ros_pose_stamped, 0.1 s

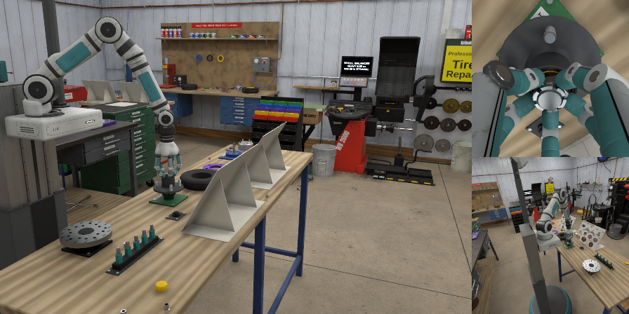R 463 265 125, 0 0 -100, 99 -14 0, 28, tips 0 -23 147, 20 -6 146, 12 17 146, -13 18 147, -22 -6 146. Base. Camera 1400 -1143 670, -38 88 -27, 92 40 1
pose: {position: {x: 0.4627, y: 0.2648, z: 0.1250}, orientation: {x: 0.754, y: 0.657, z: -0.001, w: 0.000}}
gripper: {position: 0.0278}
thumb: {thumb_x: 0.0000, thumb_y: -0.0231, thumb_z: 0.1470}
index: {index_x: 0.0203, index_y: -0.0062, index_z: 0.1464}
middle: {middle_x: 0.0119, middle_y: 0.0174, middle_z: 0.1456}
ring: {ring_x: -0.0126, ring_y: 0.0175, ring_z: 0.1467}
little: {little_x: -0.0222, little_y: -0.0064, little_z: 0.1464}
base: {forward: 0.0000, left: 0.0000, turn_left: 0.000}

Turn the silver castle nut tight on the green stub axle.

pose: {position: {x: 0.4625, y: 0.2645, z: 0.1254}, orientation: {x: 0.883, y: 0.469, z: -0.002, w: 0.000}}
gripper: {position: 0.0131}
thumb: {thumb_x: 0.0000, thumb_y: -0.0087, thumb_z: 0.1397}
index: {index_x: 0.0038, index_y: -0.0016, index_z: 0.1376}
middle: {middle_x: 0.0025, middle_y: 0.0058, middle_z: 0.1376}
ring: {ring_x: -0.0040, ring_y: 0.0006, ring_z: 0.1365}
little: {little_x: -0.0022, little_y: -0.0060, little_z: 0.1363}
base: {forward: -0.0001, left: 0.0001, turn_left: 0.000}
